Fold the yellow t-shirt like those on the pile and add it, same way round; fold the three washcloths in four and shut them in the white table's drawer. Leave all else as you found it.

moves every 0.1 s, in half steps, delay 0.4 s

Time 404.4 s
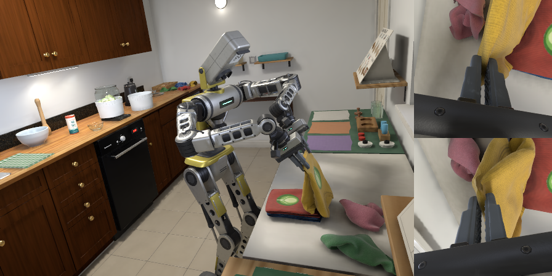C518 R569624503558581495422557526007e466591517 L580624536539577449422557526006e589569628

R472524507497500490500 L473524508497500490500
R473524508497500490500 L473524508497500490500
R475524507497500490500 L473526508497500490500
R475524507497500490500 L476524509497500490500
R475526507497500490500 L476524509497500490500
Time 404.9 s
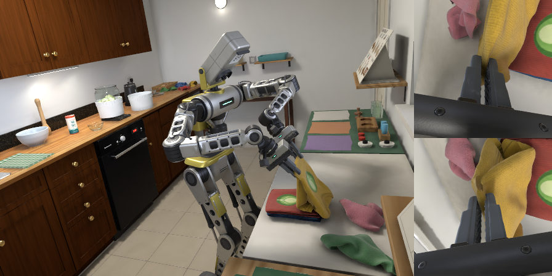C518 R561630506566575493428565524007e454594518 L572630538546571446428565525006e586570625

R475526507497500490500 L476524509497500490500
R476524509497500490500 L476524509497500490500
R478524508497500490500 L476522509497500490500
R478522508497500493500 L478524508498500491500
R479522506497500493500 L479522506498500491500
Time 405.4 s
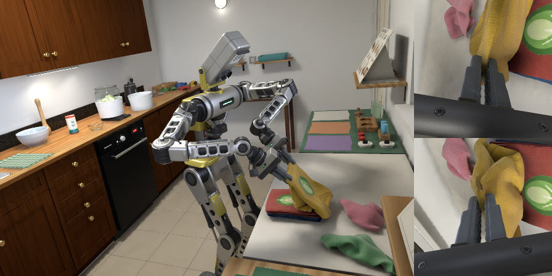C518 R554636508573568490435573522007e443595520 L566636541552564444435573522006e582574621

R481520505497500493500 L482520507498498491500
R481520505499500493500 L479520506498500494500
R481520505499500493500e491498505 L482520507498500494500e491530495
R483520504498500494500e487494506 L483518508498500494500e492536496
R485516504498500494500 L485516507498500494500e493532498
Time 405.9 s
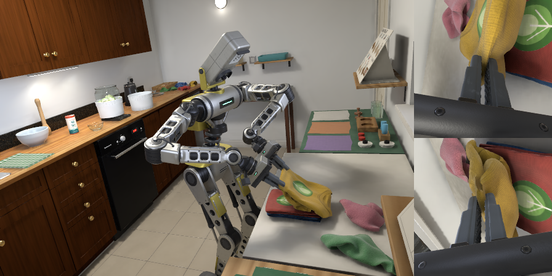C518 R548643510578561488441579519007e435595523 L560643543558558442442579520006e577578616

R485516504498500494500 L485516504498500494500e489530496
R487516503 L487518506499500496500e489530496
R488514504499500496500 L488514504499500496500e494524499
R488512504499500496500 L488512504499500496500e490524498
R490512503499500496500 L490512503499500496500e492524499
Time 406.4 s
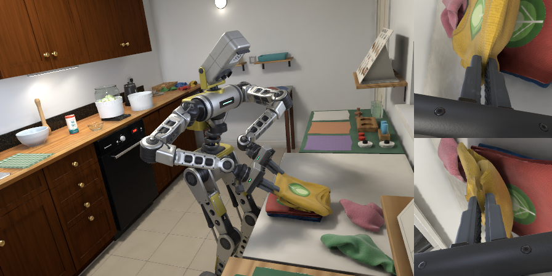C518 R544648512582556488446582518007e431594525 L555648545561553441446582518006e574586614

R490512503497500497500 L491512505499500496500e493526501
R491512505497500497500 L491512505499500496500e494526502
R493510503499500496500 L491510505e494524502
R491510502499500496500 L491510502497500497500e495522504
R493510501 L494510502e495522504
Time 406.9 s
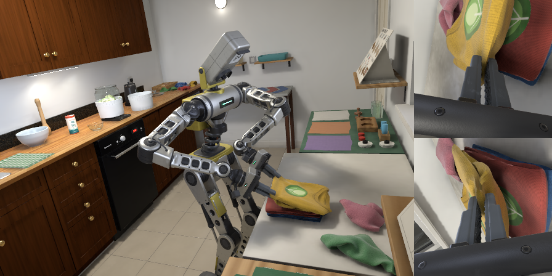C518 R540652513584553487449585517007e428595526 L551652546563550441450585518006e571593614

R493508501499500498500 L493508503500500497500e494520502
R496504501
L498502501
hold
hold
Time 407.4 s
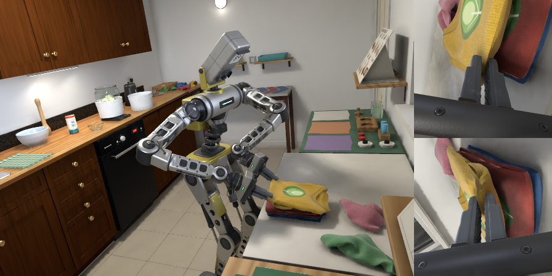C518 R538655514585550486452586516007e426597528 L549655546564547440452586516006e570600615

hold
hold
R502500499
hold
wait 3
R495506504498502494500 L493508503499500496500
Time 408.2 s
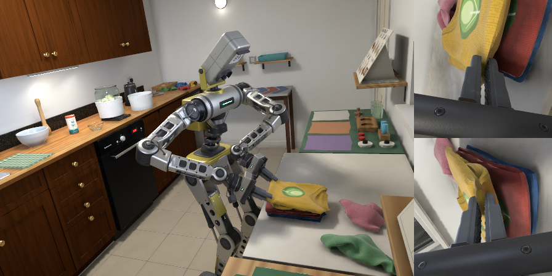C518 R537656514586550486452586516007e425598528 L549655547565547440453586517006e569601615

R491512508498502491500 L487514506497500493500e482528499
R486516508498500491500 L485514507495500491500e481534502
R487512506497500490500 L488512507495498491500e484526503
R488512504497500490500 L489510506497500490500e483524501
R490510503497502490500 L490508503497500490500e484524503
R494506502495502491500 L494506502495500491500e487522503
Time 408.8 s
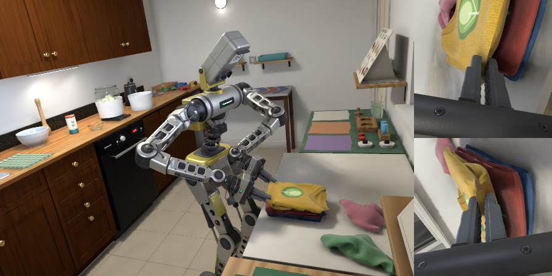C518 R536657515587546485456588515007e423601531 L547657548566544439456588515006e568603615

R497504503497502493500 L497504503497500493500
L498502501499500496500
R500500500500500497500
hold
hold
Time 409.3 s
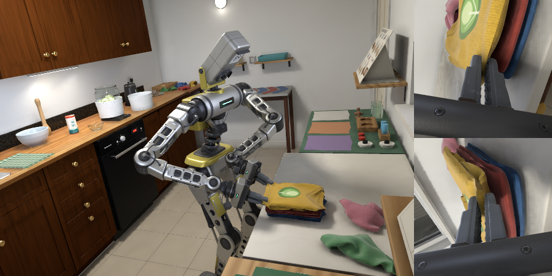C518 R534660516591538483464592512007e418611539 L544660549570536438463592512006e563610615

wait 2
R498494501498500501515 L498494501500500500516e502508506
R498490501500498503500 L500490503e505512509
R498492501 L500494503e503512507
Le501512507
R496500501 L497500500
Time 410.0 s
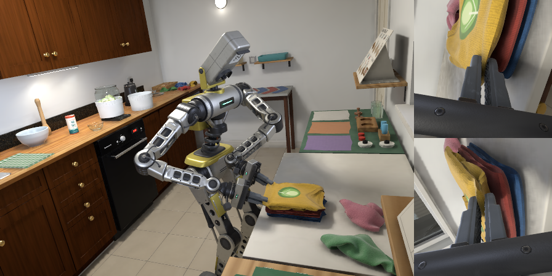C518 R534660516592536483465593512007e418613540 L544660549570535438464593512006e563611615

R494500502501500502500 L494498502501500502500e501514507
R490498503501500504500 L489498506503500503500e500518510
R483494504501500504500 L485496510501500504500e499514508
R472492507501500504500 L477492513501500504500
R465492508502500506500 L470490517502500506500
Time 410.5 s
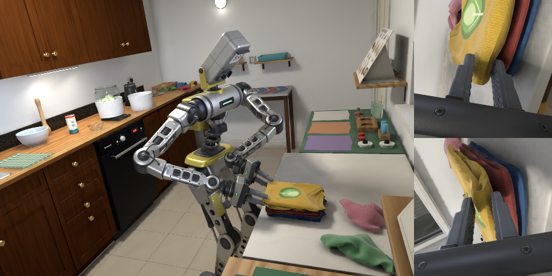C518 R533658517591538484464593512022e417610539 L544658549570535438464593512022e563613617

R461490508502500506500 L462490520502500506500e485518504
R462490510 L462490520501500504500e483526508
R475494507501500502500 L477494513e487518506
L493498503
hold
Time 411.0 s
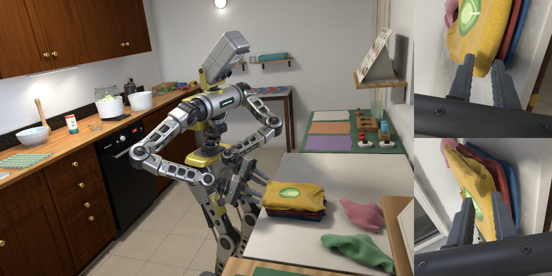C518 R527657518589542484460591513022e413604540 L539657552569539439461591514022e562617619

L500500500
R500500500
R503498500498502501500 L503496503501500504500
R507494499498504504500 L506490508501502507500
R508492501498504504500 L508488509501504507500
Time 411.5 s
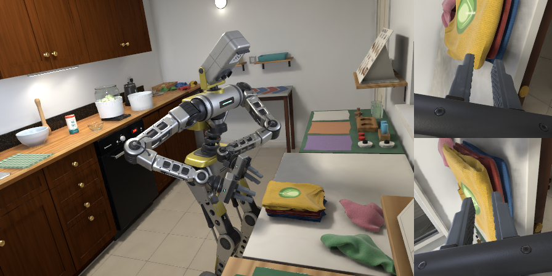C518 R522655519589543485458590514022e410599542 L534656555568541439459590514022e560620620

R508492501500504503500 L509488508500504510500
R510494500500506503500e501516504 L509490508500504510500
R512492498498506504500e502520506 L510488510500504510508
R513492500497506505500e504520505 L510488510502504512500
R513492500497506505500e505520503 L513486510500504513500
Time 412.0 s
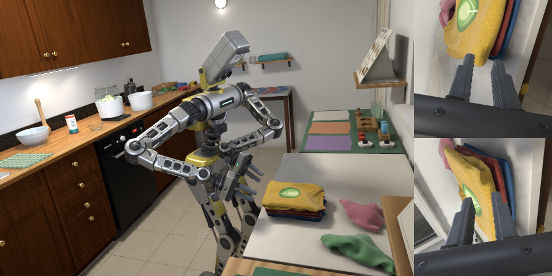C518 R523654519587545482457589514022e410600541 L535654557565544438455588515022e563620621

R514492499498506504500e508524504 L516486510500504513500
R517492499498508504500e511530504 L517486512501506514500
R519492498498508507500e515538506 L520488512501506517500
R520492499496508508500 L522490511499506518511
R523492500498508510500e528546506 L524494511501506520500
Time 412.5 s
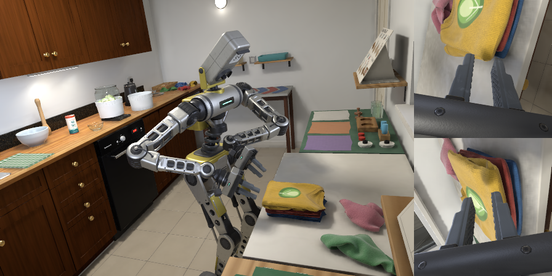C518 R526652519584548476454588515022e411605542 L538650559557552436446582518030e571618625

R526494497499508511500e538550503 L527498512500508523500
R532496498501508520500 L533502509498508527500
R534498498504506527512 L537504508495508529512
R539496497505504532500 L545506508495508532500
R540498496506504533500 L551508506495508532500
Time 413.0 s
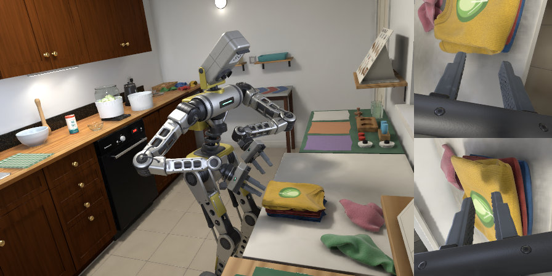C518 R532650519578554469449584517022e416615544 L544647562543561433433571522041e582617634

R542496495506504533500 L553508506495508532500
R540496496506504533512 L554510503495508535512
R537498496505504535500 L551512500495508535500
R535498495505504535500 L547514498496508534505
R527498496506504533500 L537512496495508532500e516474539
